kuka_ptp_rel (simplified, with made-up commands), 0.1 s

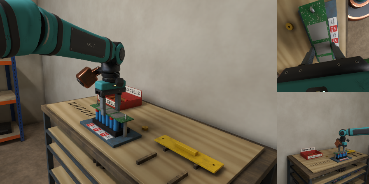R joints 8 -10 111 0 80 -60, 542 -71 96, 0 0 -100, -79 62 0, 55. Base. Camera -169 -297 377, 95 16 -26, 18 -98 5

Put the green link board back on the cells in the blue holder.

PTP_REL {A1 -0.06, A2 0.03, A3 -0.01, A4 -0.01, A5 0.02, A6 0.06}
GRIP(69.3)
